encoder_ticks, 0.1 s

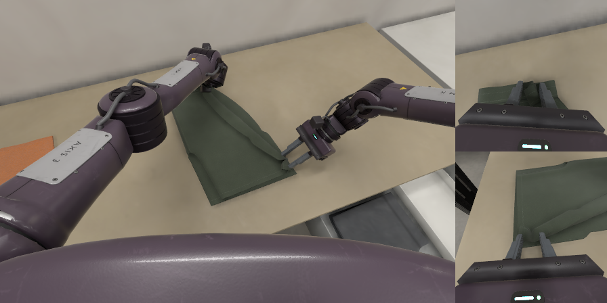R joints 90 53 -124 89 -42 40 19, 437 -191 234, -24 63 -74, 93 38 3, 34. L joints 71 -10 -91 14 -39 -38 105, 766 106 235, 60 33 -73, 21 -94 -26, 34. Torso joints 817. Base. Head 0 60. Camera 124 -2 830, 49 0 -87, 0 -100 0
3070,2649,635,3062,1575,2508,2262,34,2854,1938,1017,2203,1607,1614,3247,34,817,0,0,2048,2048,2732

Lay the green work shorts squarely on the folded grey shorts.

3071,2650,635,3061,1573,2510,2260,34,2857,1943,1013,2214,1600,1612,3257,34,817,0,0,2048,2047,2733
